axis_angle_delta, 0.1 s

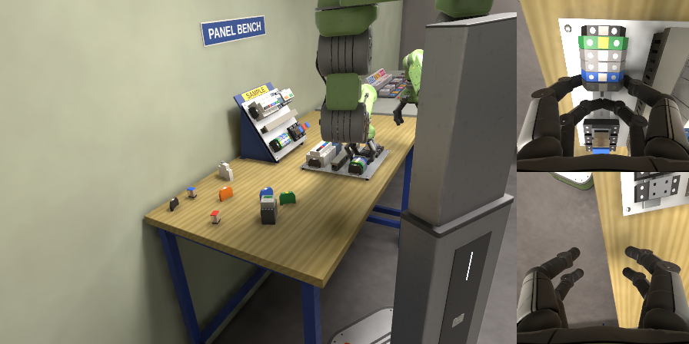R 405 -418 129, 0 1 -100, 93 36 0, 65, tips 19 -40 146, 18 40 146, -18 40 147, -18 -40 146. L 381 -134 48, 0 0 -100, 87 50 0, 48, tips 19 32 146, 18 -32 146, -18 -5 138, -18 4 139. Base. Camera -576 737 614, 83 -36 -42, -44 -89 -10

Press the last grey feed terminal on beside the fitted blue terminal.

right position: 0.0 0.0 0.0; gripper: 6.4; thumb: 0.0 -0.1 0.0; index: 0.0 0.0 0.0; middle: 0.0 0.0 0.0; ring: 0.0 0.0 0.0
left position: -0.2 0.1 -1.1; rotation: 0.13 -0.97 0.20 0.1; gripper: 3.4; thumb: -0.1 -4.7 -2.4; index: -0.1 6.3 -4.3; middle: 0.0 3.2 -2.4; ring: 0.0 -3.2 -2.4
base: 0.0 0.0 0.0
